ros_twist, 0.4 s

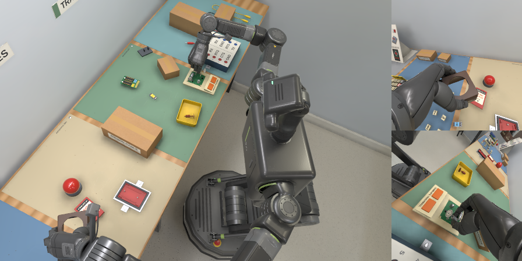R 252 -487 52, -4 -11 -99, 35 93 -12, 1, tips 14 35 124, 16 58 126, 7 44 66, -10 42 59, -22 41 53. L 639 271 201, 9 -49 -87, -98 -18 0, 72, tips 17 -5 124, 20 -92 126, 4 -92 125, -13 -92 122, -27 -90 109. Base. Camera 401 429 1041, -11 -50 -86, -99 1 12

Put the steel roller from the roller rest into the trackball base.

right_twist: {linear: {x: 0.004, y: 0.001, z: -0.028}, angular: {x: -0.04, y: -0.02, z: -0.06}}
right_gripper: {position: 0.000}
right_thumb: {thumb_x: 0.000, thumb_y: 0.000, thumb_z: 0.000}
right_index: {index_x: 0.000, index_y: 0.000, index_z: 0.000}
right_middle: {middle_x: 0.000, middle_y: 0.000, middle_z: 0.000}
right_ring: {ring_x: 0.000, ring_y: 0.000, ring_z: 0.000}
right_little: {little_x: 0.000, little_y: 0.000, little_z: 0.000}
left_twist: {linear: {x: 0.000, y: 0.000, z: 0.000}, angular: {x: 0.00, y: 0.00, z: 0.00}}
left_gripper: {position: 0.057}
left_thumb: {thumb_x: 0.000, thumb_y: 0.000, thumb_z: 0.000}
left_index: {index_x: 0.000, index_y: 0.000, index_z: 0.000}
left_middle: {middle_x: 0.000, middle_y: 0.000, middle_z: 0.000}
left_ring: {ring_x: 0.000, ring_y: 0.000, ring_z: 0.000}
left_little: {little_x: 0.000, little_y: 0.000, little_z: 0.000}
cmd_vel: {linear: {x: 0.000, y: 0.000}, angular: {z: 0.000}}
